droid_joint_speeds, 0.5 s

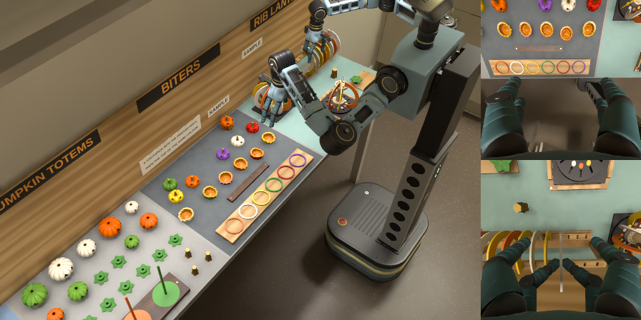R joints 94 21 -101 72 96 -82 -39, 552 -93 180, 0 0 -100, 0 100 0, 87, tips 19 -52 131, 19 51 131, -19 8 130, -19 -8 129. L joints -63 83 90 112 98 -116 107, 338 458 339, 0 0 -100, 0 -100 0, 112, tips 19 66 131, 19 -66 131, -19 -66 131, -19 66 131. Torso joints 739. Base. Camera -385 1499 1514, 44 -50 -75, -76 -64 -2

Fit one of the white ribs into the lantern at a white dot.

[0.34, 0.17, 0.17, 0.77, 0.24, -0.22, 0.97, 0.22, 0.000, 0.000, 0.000, 0.000, 0.000, 0.000, 0.000, 0.000, 0.000, 0.000, 0.000, 0.000, 0.00, 0.01, 0.00, -0.01, 0.00, 0.00, 0.00, 0.00, 0.000, 0.000, 0.000, 0.000, 0.000, 0.000, 0.000, 0.000, 0.000, 0.000, 0.000, 0.000, -0.002, 0.000, 0.000, 0.000]
